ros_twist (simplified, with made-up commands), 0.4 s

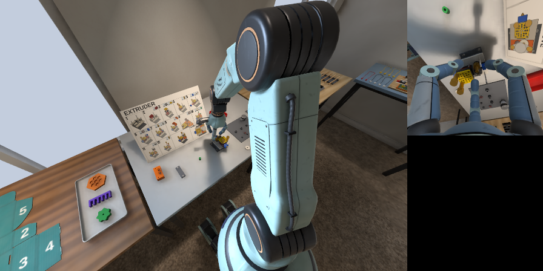R 381 -164 893, 1 0 -100, 65 -76 0, 46, tips 0 -33 147, 26 14 147, -26 14 147. Base. Head -36 51. Camera 36 165 1463, 51 -37 -78, -59 -81 0

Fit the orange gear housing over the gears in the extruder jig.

twist: {linear: {x: 0.013, y: 0.154, z: -0.003}, angular: {x: -0.01, y: -0.01, z: 1.22}}
gripper: {position: 0.090}
thumb: {thumb_x: 0.000, thumb_y: -0.015, thumb_z: -0.001}
index: {index_x: 0.014, index_y: 0.009, index_z: -0.001}
middle: {middle_x: -0.015, middle_y: 0.009, middle_z: -0.001}
cmd_vel: {linear: {x: 0.000, y: 0.000}, angular: {z: 0.000}}
head: {pan: 0.00, tilt: 0.00}
